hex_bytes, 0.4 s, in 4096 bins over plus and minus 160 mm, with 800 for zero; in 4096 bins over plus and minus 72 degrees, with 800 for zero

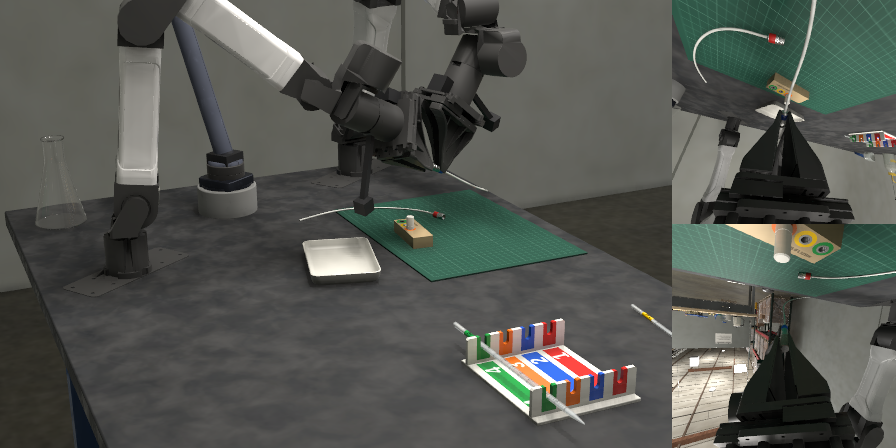R 125 473 1670, 66 43 62, -75 27 61, 11. L 156 480 1701, -45 81 -38, 67 2 -74, 8. Camera 581, -1 32 95, 100 2 0

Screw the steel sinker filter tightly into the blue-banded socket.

7ED8237F98027FBDB7E247F88038027FF7FC801FFF
